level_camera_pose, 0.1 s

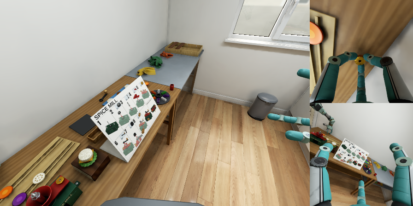R 314 205 229, -86 7 50, 50 -9 86, 142, tips 0 -82 147, 71 41 147, -71 41 147. L -739 630 253, -6 100 2, -86 -4 -51, 21, tips 0 14 147, 17 -10 146, -18 -11 146. Base. Camera 668, 0 63 77, 100 0 0
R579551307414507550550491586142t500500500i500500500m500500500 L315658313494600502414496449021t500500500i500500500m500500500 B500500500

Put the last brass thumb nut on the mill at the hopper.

R579551307414507550550490586142 L319651315484598509409489461006t500493497i494504497m508507496
